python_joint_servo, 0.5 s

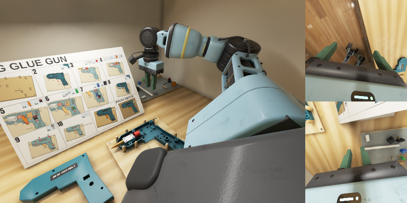R joints 68 104 -22 98 104 -97 -61, 388 -593 97, 0 1 -100, 90 -44 0, 27. L joints 150 53 -83 112 -68 107 -92, 455 252 167, 0 0 -100, 41 -91 0, 110. Torso joints 230. Base. Head -70 34. Camera 197 -84 368, 28 -78 -55, -94 -34 0
right.servo_j([1.184, 1.816, -0.386, 1.707, 1.808, -1.694, -1.068])
right.gripper.move(0.027)
left.servo_j([2.613, 0.926, -1.452, 1.961, -1.179, 1.865, -1.611])
left.gripper.move(0.110)
torso.move(0.230)
base.move(0.000, 0.000, 0.000)
head.move(-1.226, 0.585)

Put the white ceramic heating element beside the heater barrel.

right.servo_j([1.327, 1.427, -0.265, 1.547, 1.436, -1.983, -1.168])
left.servo_j([2.609, 0.928, -1.453, 1.964, -1.182, 1.863, -1.611])
torso.move(0.231)
head.move(-1.225, 0.585)
